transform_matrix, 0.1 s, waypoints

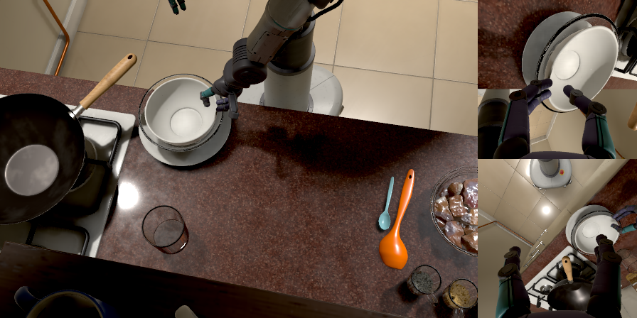R 323 41 263, 0 0 -100, 0 100 0, 83, tips 0 -50 96, 8 49 97, -8 49 97. L 347 211 105, 38 -26 -89, 76 -46 45, 13, tips 0 13 96, 8 -11 96, -8 -12 96. Camera 531 677 1034, -16 -34 -93, -83 56 -6
right matrix: -1.000 0.000 0.000 0.323 0.000 1.000 0.000 0.041 0.000 0.000 -1.000 0.263; gripper: 0.083; thumb: 0.000 -0.050 0.096; index: 0.008 0.049 0.097; middle: -0.008 0.049 0.097
left matrix: 0.525 0.764 0.376 0.347 0.851 -0.459 -0.256 0.211 -0.023 0.454 -0.891 0.105; gripper: 0.013; thumb: 0.000 0.013 0.096; index: 0.008 -0.011 0.096; middle: -0.008 -0.012 0.096

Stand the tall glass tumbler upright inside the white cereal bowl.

left matrix: 0.525 0.761 0.381 0.348 0.851 -0.458 -0.258 0.216 -0.022 0.459 -0.888 0.119; gripper: 0.021; thumb: 0.000 0.017 0.096; index: 0.008 -0.016 0.097; middle: -0.008 -0.016 0.097
